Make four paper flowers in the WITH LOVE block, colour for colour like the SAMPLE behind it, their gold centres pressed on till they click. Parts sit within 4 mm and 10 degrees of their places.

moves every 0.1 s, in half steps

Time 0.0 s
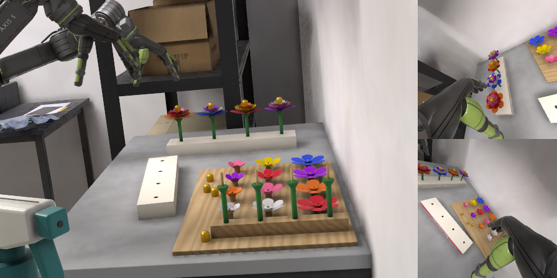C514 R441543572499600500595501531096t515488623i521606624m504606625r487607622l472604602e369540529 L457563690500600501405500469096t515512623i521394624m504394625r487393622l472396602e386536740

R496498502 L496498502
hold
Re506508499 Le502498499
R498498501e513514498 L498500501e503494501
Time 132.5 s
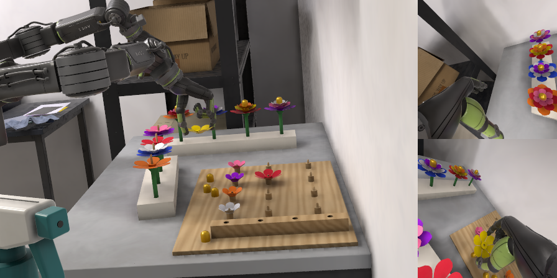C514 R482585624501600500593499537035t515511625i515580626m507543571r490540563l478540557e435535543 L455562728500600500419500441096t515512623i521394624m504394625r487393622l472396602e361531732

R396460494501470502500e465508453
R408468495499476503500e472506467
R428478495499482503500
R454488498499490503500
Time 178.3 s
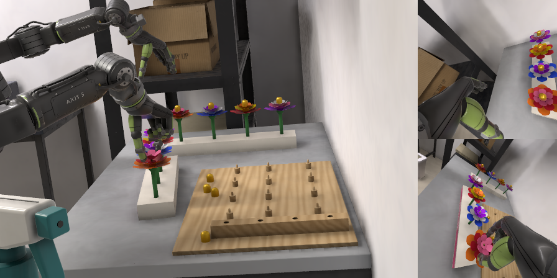C514 R458586577500600501548499588026t515518624i515574625m506544573r490540565l479539559e389555512 L455563728500600501419500441096t515512623i521394624m504394625r487393622l472396602e361530732

R498490501t500495500i500505500
R496482502i500505500
R496472500m500500501r500500501
R496468500i500502500l500500501
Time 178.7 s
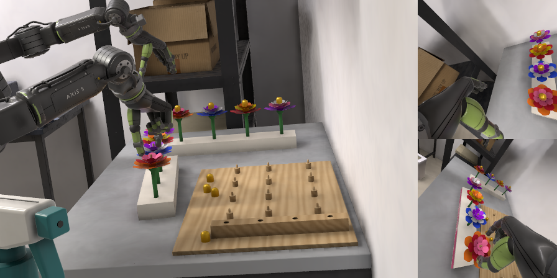C514 R458582577501600501548499588033t515514624i515579625m506544573r490540565l479539559e390554512 L455563728500600501419500441096t515512623i521394624m504394625r487393622l472396602e361530732

R498468501m500500501e511504504
R498480501m500500501
hold
hold
hold
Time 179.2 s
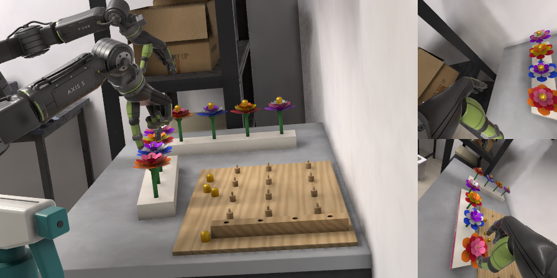C514 R458579577500600501548499588034t515514624i515580625m506544574r490540566l479539559e391555512 L455563728500600501419500441096t515512623i521394624m504394625r487393622l472396602e361530732

hold
Rt500497501i501504501m500500504
Rt500489501i503511501m499504522
Rt500481500i505520500m499527543
Rt500479498i506520498m500552543
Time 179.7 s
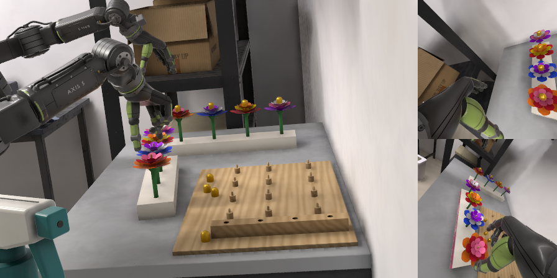C514 R458579577500600501548499588065t515498625i519598626m505558611r490540566l479539559e391555512 L455563728500600501419500441096t515512623i521394624m504394625r487393622l472396602e361530732

Ri503512498m501550526
Rt500493498i503505498m501536506
Rm501517500
Ri502501500
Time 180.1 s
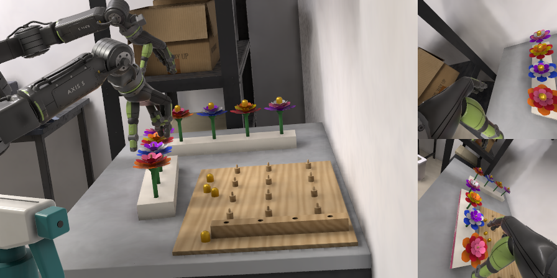C514 R458579577500600501548499588096t515488623i523606624m506605625r490540566l479539559e391555512 L455563728500600501419500441096t515512623i521394624m504394625r487393622l472396602e361530732

hold
hold
hold
R506500481500514500500t500511502i500495501m500494500
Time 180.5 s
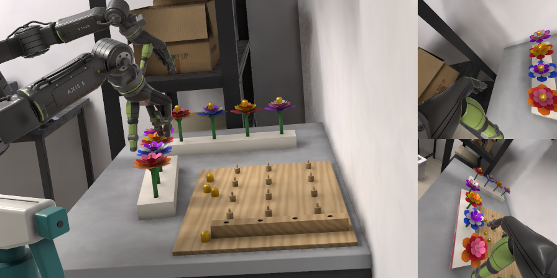C514 R459579577500600501549499587096t515488623i524606624m506606625r490540566l479539559e391555512 L455563728500600501419500441096t515512623i521394624m504394625r487393622l472396602e361530732

R515504463500528500500t500517502i500488501m500488500
R517508458500534500500t500516501i500487501m500488500
R516512461500536500500t500511500i500489500m500488500
R517512462500536500500t500511500i500489500m500488500
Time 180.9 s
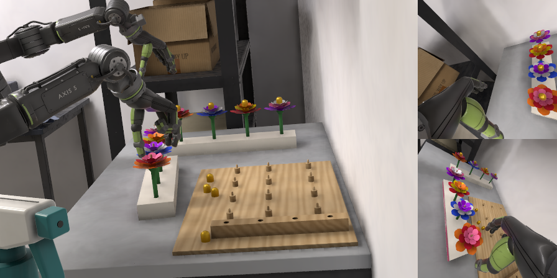C514 R463582568500600501570499572068t515507625i524590626m506590625r490540566l479539559e387555511 L455562728500600501419500441096t515512623i521394624m504394625r487393622l472396602e361530732

R516512465500536500500t500514500i500489500m500488500
R515514468499538498500t500513500i500489500m500488500e483506497
R513516469499538498500t500510500i500488500m500488500e486506498
R514516470500536500500t500507500i500488500m500488500e490502498
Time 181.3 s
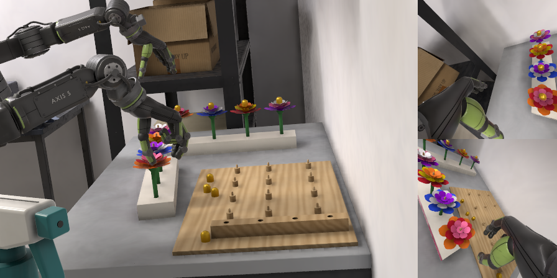C514 R467586561500600501587499549038t515522625i524574626m506574626r490540566l479539559e383556510 L455563728500600501419500441096t515512623i521394624m504394625r487393622l472396602e361531732

R512516470500536500500t501506498i500496499m500496499e490498498
R512514470499536498500t500502500i500496500m500496500e493496499
R513514471500536500500t501509498i500494499m500495499r500500499l500500499e495498498
R513514471498536501500t499499500i500498500m500498500r500500501l500499500e503500501
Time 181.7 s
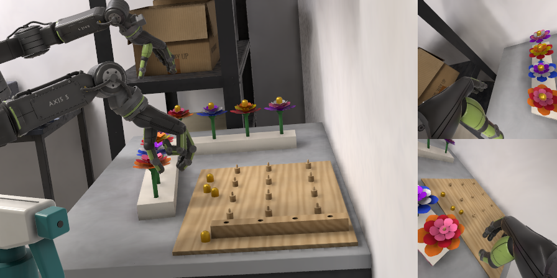C514 R470590554500600501597500524023t516529623i524567625m506568625r490540565l479539559e382555510 L455562728500600501419500441096t515512623i521394624m504394625r487393622l472396602e361531732

R513514471498536501500t500508498i499496499m500495499r500500499l500500499
R513514473499536498500t499496501i500502500m500501500r500500501l500500501
R512516474499538498500t500496501
R511514472500538500500
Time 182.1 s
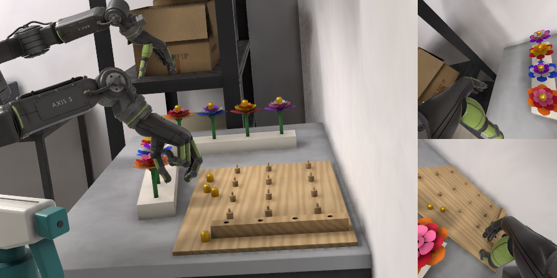C514 R474594548500600501600500496027t515527624i524568625m506568625r490540566l478539560e383555510 L455563728500600501419500441096t515512623i521394624m504394625r487393622l472396602e361530732

R513514471500536500500
R514514470500536500500
R514514470498536501500e517504503
R512516470498536501500
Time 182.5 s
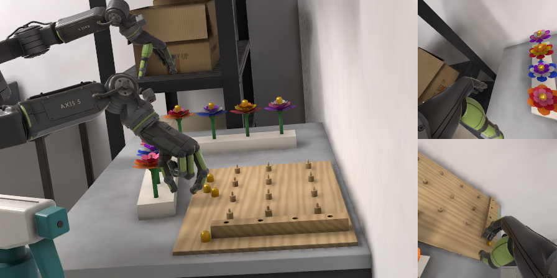C514 R477597542500600501595500469028t515525624i524568625m506568625r490540566l478539560e386554511 L455563728500600501419500441096t515512623i521394624m504394625r487393622l472396602e361530732

R513516469499538498500
R515516468499536498500
R514518466500536500500
R516518465500536500500
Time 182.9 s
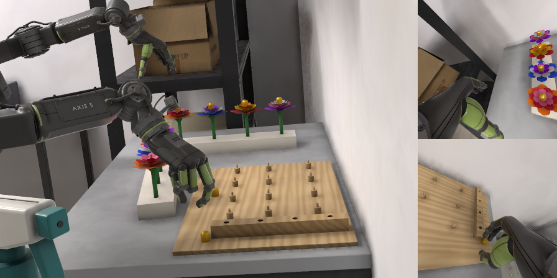C514 R481602534500600501583500444028t515525624i524568625m506568625r490540566l478539560e391553512 L455563728500600501419500441096t515512623i521394624m504394625r487393622l472396602e361530732

R517520462498536501500
R519520462497532499500
R514518466499526498500
R506508481500516500500
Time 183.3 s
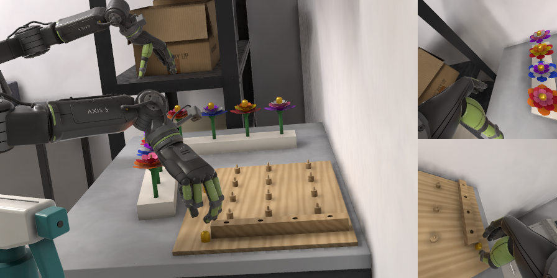C514 R485607527500600500568500427028t515525624i524568625m506568625r490540566l478539560e396551513 L455563728500600501419500441096t515512623i521394624m504394625r487393622l472396602e361530732

R499500494
hold
hold
R497512499
R497526499e500504500
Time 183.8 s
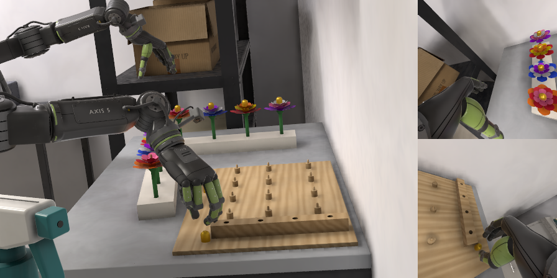C514 R485608526500600500568500426028t515525624i524568625m506568625r490540566l478539560e397551514 L455563728500600501419500441096t515512623i521394624m504394625r487393622l472396602e361530732

R497530499e500504500
R498524501e504506503
R496518502e503498501
R496512502e503498501
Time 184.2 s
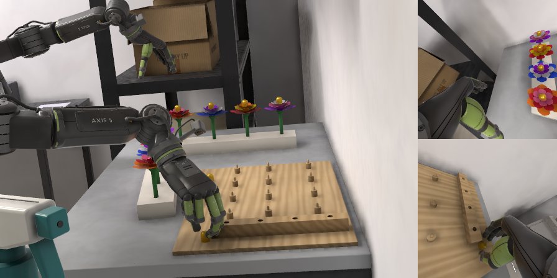C514 R485614526500600500568500426028t515525624i524568625m506568625r490540566l478539560e398552514 L455562728500600501419500441096t515512623i521394624m504394625r487393622l472396602e361530732

R496508500
hold
hold
hold
Rt500505500i500497500m500496500
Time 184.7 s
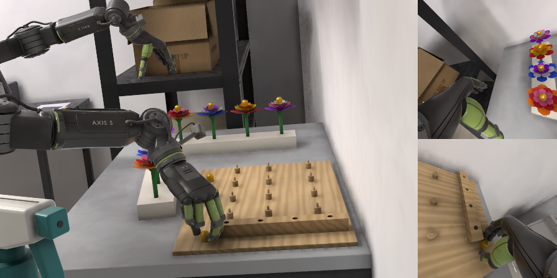C514 R485615526500600500568500426028t515525624i524568625m506568625r490540566l478539560e398552514 L455563728500600501419500441096t515512623i521394624m504394625r487393622l472396602e361530732

R498494501
Ri500496500m500496500
R498496501t500504500i500496500m500496500
Rm500496500
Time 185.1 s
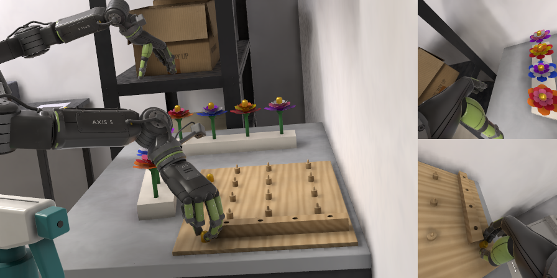C514 R485615526500600500568500426017t515531624i524563625m506562625r490540566l478539560e398552514 L455563728500600501419500441096t515512623i521394624m504394625r487393622l472396602e361530732

Rt500503500i500496500m500496500
Rt500504500i500496500m500496500
Rt500499500i500496500m500501500
Ri500496500m500501500
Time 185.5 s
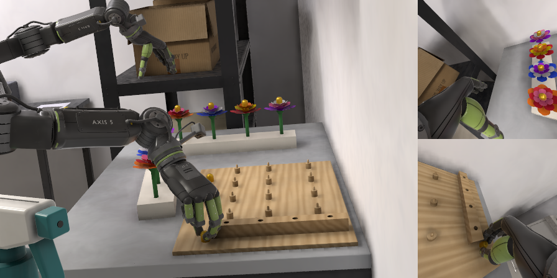C514 R485615526500600500568500426014t515532625i524560625m506561625r490540566l478539560e398552514 L455563728500600501419500441096t515512623i521394624m504394625r487393622l472396602e361530732

Rt500506498i500499499m500497499r500500499l501500499
Rt501512497i499498499m500495498r500500497l501500497
Rt501509498i499500499m500497499
R498490501i499497499m500496499r500500497l501500497
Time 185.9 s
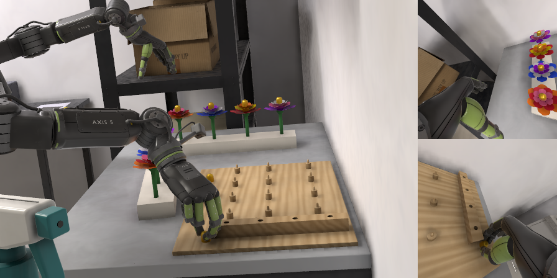C514 R485615526500600500568500426011t516534624i523561625m506560625r490540564l479539557e398552514 L455563728500600501419500441096t515512623i521394624m504394625r487393622l472396602e361530732

R498474501t500508498i499496499r500500497l501500497
R494454505500496500500i499495499m500494498r500500497
R487434518500490500500t500509498r500500497l500500498
R480434532500482500500t501510497r500500497l500500498
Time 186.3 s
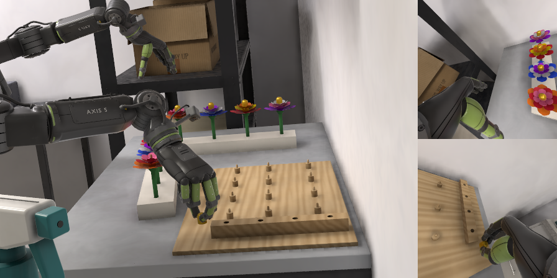C514 R484604529500600500571500430011t515534624i523559625m507560625r490540560l479539554e396552513 L455563728500600501419500441096t515512623i521394624m504394625r487393622l472396602e361530732

R475450544500472500500t501511497l500500498
R473464549500466500500t501512496i499495498m499494497r500501498l500501498e474510493
R475470548500464500500t501513496m499493497e474510493
R476470546500462500500r499501498l500501499e480508496
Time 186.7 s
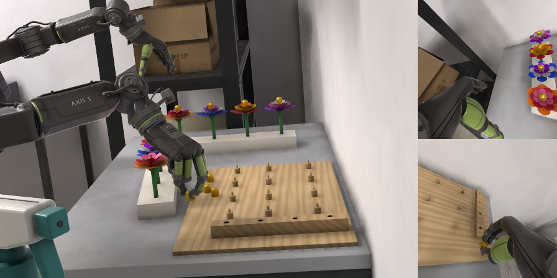C514 R479597539500600500587500450010t516534624i523560625m506559625r491541558l479540552e391553512 L455563728500600501419500441096t515512623i521394624m504394625r487393622l472396602e361530732

R477472543500462500500r499501499l500501499
R478474540502464499500
R478476540500464500500
R479476538500464500500r500502499l500501500
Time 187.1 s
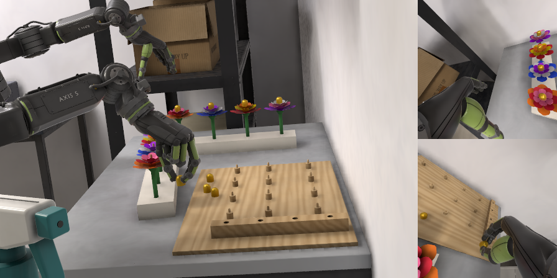C514 R474592548500600500597499476010t516534624i523560625m506559625r490541557l478541551e387554511 L455563728500600501419500441096t515512623i521394624m504394625r487393622l472396602e361530732

R479474539500464500500
R479474539500464500500e493508499
R479476538500464500500
R477476538501464502500
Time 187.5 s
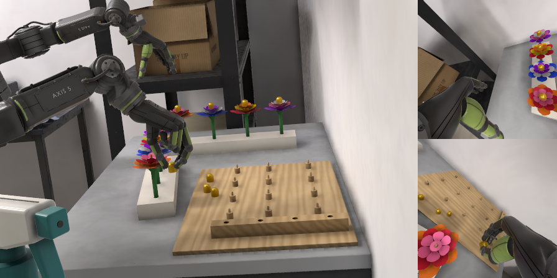C514 R470587556501600499600500504010t516534624i523560625m506559625r490543556l478542551e385555511 L455563728500600501419500441096t515512623i521394624m504394625r487393622l472396602e361531732

R478474540501464502500
R478474542502462499500
R477472543502462499500
R475474544500464500500e511506504
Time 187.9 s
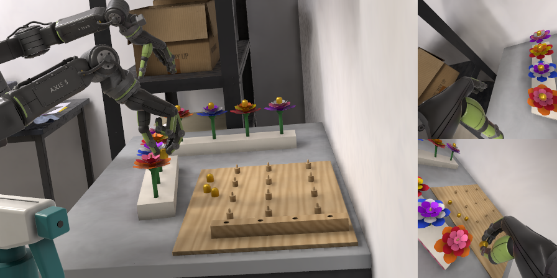C514 R465581565501600500595499531010t516534624i523560625m506559625r490543556l478542551e385554511 L455563728500600501419500441096t515512623i521394624m504394625r487393622l472396602e361531732

R473478549500464500500
R473486549500466500500t500513495
R476492546500472500500
R481496534500482500500
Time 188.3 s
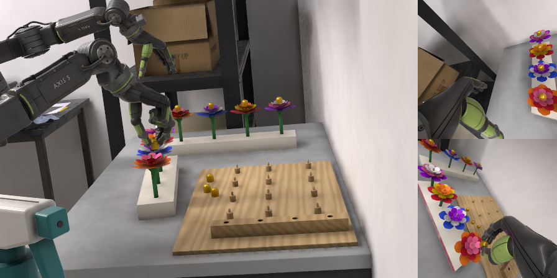C514 R460579575501600500585500552010t515535624i523560625m506559625r490543556l478542551e388554511 L455563728500600501419500441096t515512623i521394624m504394625r487393622l472396602e361531732

R490498516500492500500
hold
hold
R488506504
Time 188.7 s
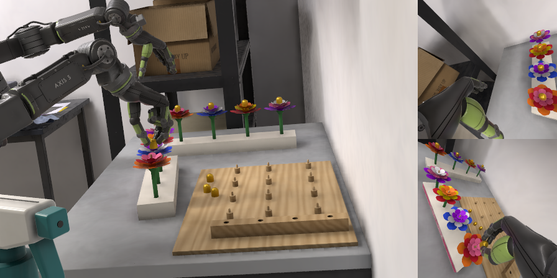C514 R460580576501600500584500554010t515535624i523560625m506559625r490543556l478542551e388554511 L455563728500600501419500441096t515512623i521394624m504394625r487393622l472396602e361531732

R482514509
R486514507
R494514501t499512496i500495498
R497514499
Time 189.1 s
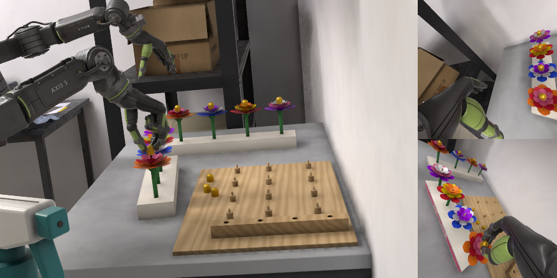C514 R458583577500600500584500554010t515535624i524559625m506559625r490543556l478542551e386554511 L455563728500600501419500441096t515512623i521394624m504394625r487393622l472396602e361530732

R498512501e496510500
Re497506499
R498500501
hold
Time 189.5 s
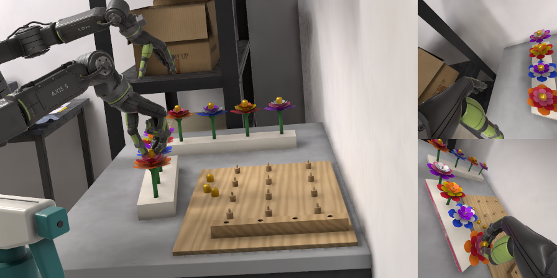C514 R458585577500600500584500554010t515535624i524559624m506559625r490543556l478542551e386555511 L455563728500600501419500441096t515512623i521394624m504394625r487393622l472396602e361531732

hold
Rt501515495i499494499m500491496
R497500499t502525490i498489496m499486493
R497506499t503529487i497487495m499485492
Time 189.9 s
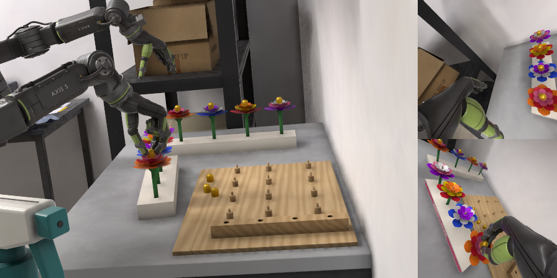C514 R458585577501600500584500554008t515535624i524558625m505559625r490543556l478542551e386555511 L455563728500600501419500441096t515512623i521394624m504394625r487393622l472396602e361531732

R496514502t503529487i497487495m499484492
R496520502
R496524497
R496522497
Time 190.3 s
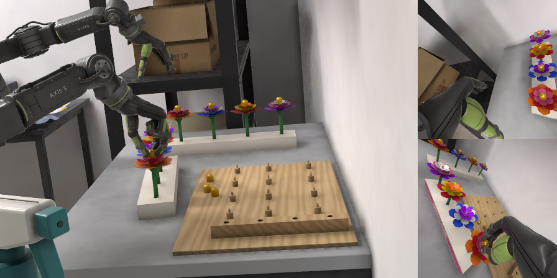C514 R458586578502600500584498554007t515537623i524558625m503558624r490543556l478542551e385555511 L454562728500600501419500441096t515512623i521394624m504394625r487393622l472396602e361530731

Rt504529487m502486494
hold
hold
R496510497t503526489i497488495m500487494
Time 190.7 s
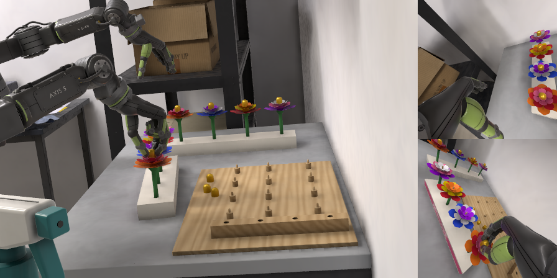C514 R458586578502600500584498554008t516536623i524559625m506559625r490543556l478542551e385555511 L454562728500600501419500441096t515512623i521394624m504394625r487393622l472396602e361531731

R496498497t501519493i498491497m500490496
R497490499t501514495i498493498m500492497e505502502
R497484499t500511496i499495498m500494497e505504502
R496484502t500509497i499496498m500494497
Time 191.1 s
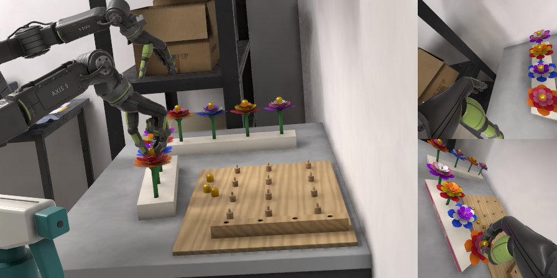C514 R458584577500600500584500554009t516536623i524560625m506560625r490543556l478542551e386555511 L455563728500600501419500441096t515512623i521394624m504394625r487393622l472396602e361531731

Rt500507498i499496499m500495498
Rt500506498i499497499
Rt500505499m500496499
Rt500504499i499498499r500500501l501499501
R497506499m500497499r500499502l501499502
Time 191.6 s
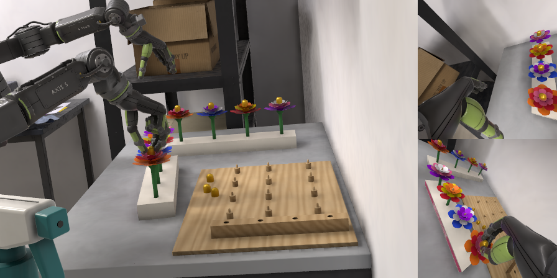C514 R458584577500600500584500554010t516535624i524560625m506560626r490543556l478542551e386555511 L455563728500600501419500441096t515512623i521394624m504394625r487393622l472396602e361531732

R497514499t500504499i499499500r500499503
R496510500t500503499m500498499l500499502
Rr500499502l500499502
R497500499r500499502
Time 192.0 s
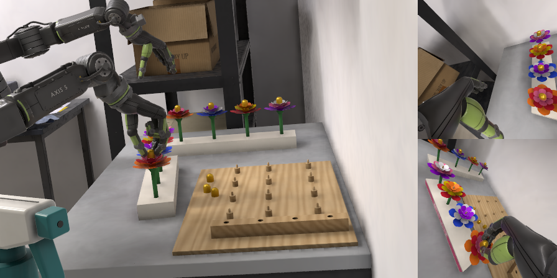C514 R458586577501600500584499554011t516534624i524561625m506560626r490542559l478540554e385555511 L455562728500600501419500441096t515512623i521394624m504394625r487393622l472396602e361531732

Rl501500501
Rt499503500r500500501l501500501
Rt499502500i500499500m500499500l500500501
R496498500t500501500l499500500
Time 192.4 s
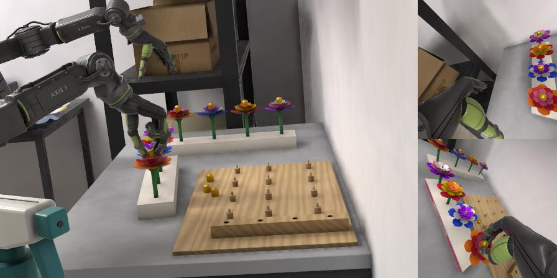C514 R458586577501600500584499554012t516534624i524561625m506560626r490541561l479540555e385555511 L455563728500600501419500441096t515512623i521394624m504394625r487393622l472396602e361531732

R496494500t500499500i500501500m500501500r500500499l500500499
R497490499t500497500i500503500m500503500
R498486501t500495500i500506500m500505500
R498480501t500493500i500507500m500508500r500500502l500500502
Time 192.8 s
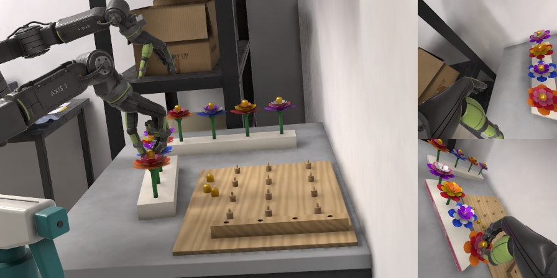C514 R458584577500600500584500554018t516531624i524564626m506563626r490541560l478540554e386555511 L455563728500600501419500441096t515512623i521394624m504394625r487393622l472396602e361531732

R498474501t500495500m500506500l500500503
R502466504i500502500
R515464508r500500502l500500502
R546478520r500500502e553488512
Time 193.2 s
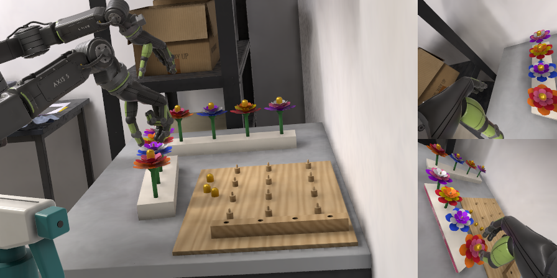C514 R459578578501600500584500554028t516526624i524569626m506569626r490541563l478540557e389553511 L455562728500600501419500441096t515512623i521394624m504394625r487393622l472396602e361531732

R572500529r500500502e570480519
R580528531r500500502l501500501e567476522
R575550530500500500500
R564564526r500499501
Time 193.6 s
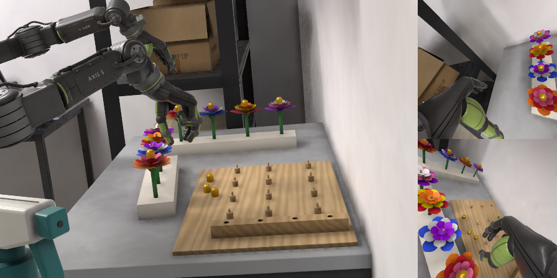C514 R476583584499600500584500554028t515526624i524568625m506569626r490541565l479540559e404549516 L455563728500600501419500441096t515512623i521394624m504394625r487393622l472396602e361530732

R555574522l500499501
R546580517
R541580515
R530564512
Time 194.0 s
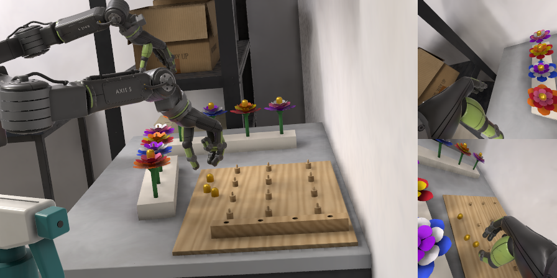C514 R487600588499600500584501554028t515526624i524568625m506569626r490540566l479539560e413545521 L455563728500600501419500441096t515512623i521394624m504394625r487393622l472396602e361530732

R520544508
R509522504
hold
hold
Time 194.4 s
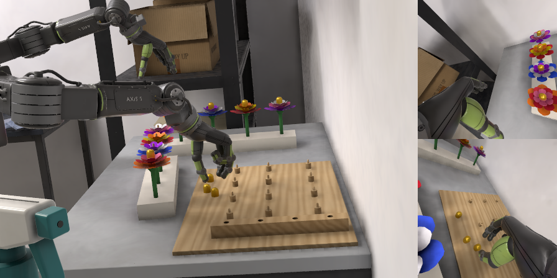C514 R491607589500600500584500554028t515526624i524568625m506569626r490540566l479539560e416545523 L455563728500600501419500441096t515512623i521394624m504394625r487393622l472396602e361530732

hold
R496512500
R496526500
R496530502500498500500
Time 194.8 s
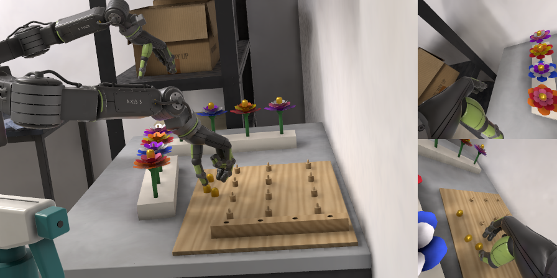C514 R490610589500600500584500554028t515526624i524568625m506569626r490540566l479539560e417545524 L455562728500600501419500441096t515512623i521394624m504394625r487393622l472396602e361530732

R496526502
R496518500
R497512499
R497506499
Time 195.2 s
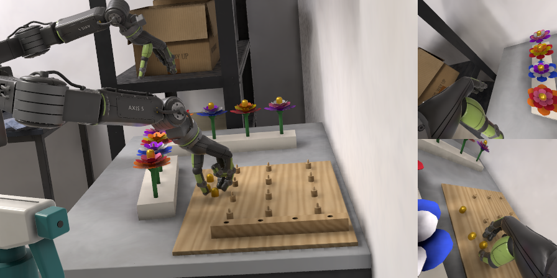C514 R490615589500600500584500554028t515526624i524568625m506569626r490540566l479539560e418545524 L455563728500600501419500441096t515512623i521394624m504394625r487393622l472396602e361530732

hold
hold
Rt500505500i500495500m500494500
hold
Rt499505500i500494500m500494500
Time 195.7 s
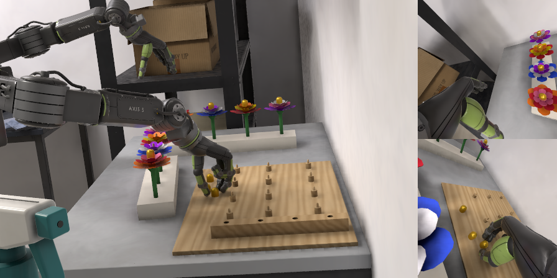C514 R490615589500600500584500554020t516529625i524565626m506564626r490540566l479539560e418545524 L455563728500600501419500441096t515512623i521394624m504394625r487393622l472396602e361530732

Rt499504500i500494500m500494500
Rt500504500i500494500m500494500
Rt500505500i500494500m500494500
Rt500500499m500499499
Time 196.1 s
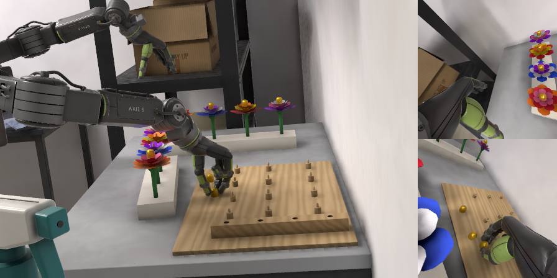C514 R490615589500600500584500554012t515532625i524559626m506559627r490540566l479539560e418545524 L455563728500600501419500441096t515512623i521394624m504394625r487393622l472396602e361530732

R498498501t501506498i499497499m500497498l500500499
Rt501513496i499496498m500494497r500500497l501500498
Rt501515496i499495498m500494497l501500497
R497494499t501511497i499496498m500495498r500500497
